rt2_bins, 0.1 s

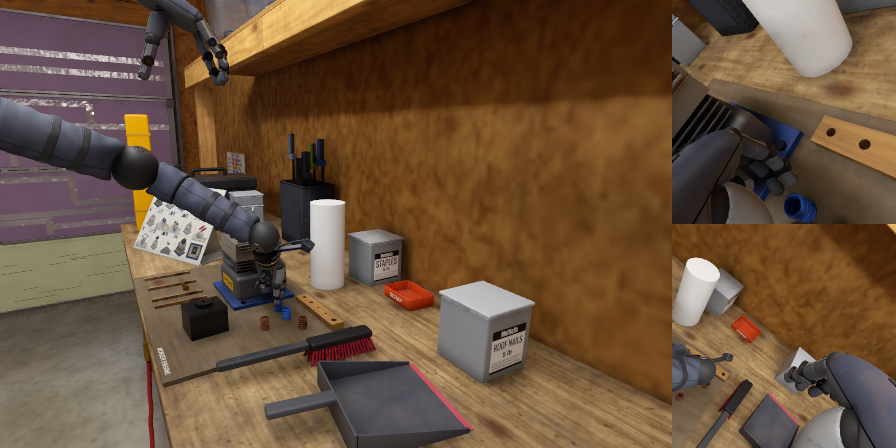R 435 72 573, 0 0 -100, 100 0 0, 96, tips 15 -12 123, 21 106 124, 4 106 125, -13 107 122, -28 104 102. L 671 256 53, 0 0 -100, -51 -86 0, 29, tips 15 -25 124, 24 -69 126, 6 -69 125, -10 -40 66, -22 -39 59. Base. Camera 290 -642 482, 52 82 -23, 85 -53 1

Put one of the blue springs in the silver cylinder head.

0 128 128 128 128 128 128 0 128 128 128 128 128 128 128 128 128 128 128 128 128 128 128 128 128 127 128 128 128 177 128 128 128 128 128 128 128 128 128 128 128 128 128 128 128 128 128 128
